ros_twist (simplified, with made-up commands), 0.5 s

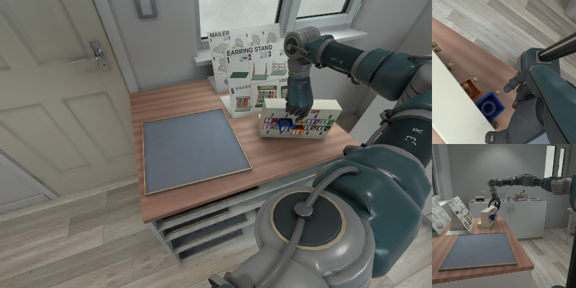R 245 -664 1001, 29 -30 -91, -79 46 -41, 46, tips 15 5 125, 15 88 126, 6 43 74, -10 40 66, -21 39 59. Base. Head -50 48. Camera 102 -67 1421, 43 -51 -74, -77 -64 0

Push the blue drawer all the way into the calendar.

twist: {linear: {x: 0.008, y: 0.000, z: -0.036}, angular: {x: 0.05, y: -0.21, z: -0.58}}
gripper: {position: 0.046}
thumb: {thumb_x: 0.000, thumb_y: 0.000, thumb_z: 0.000}
index: {index_x: 0.000, index_y: 0.000, index_z: 0.000}
middle: {middle_x: 0.000, middle_y: 0.000, middle_z: 0.000}
ring: {ring_x: 0.000, ring_y: 0.000, ring_z: 0.000}
little: {little_x: 0.000, little_y: 0.000, little_z: 0.000}
cmd_vel: {linear: {x: 0.000, y: 0.000}, angular: {z: 0.000}}
head: {pan: 0.00, tilt: 0.00}
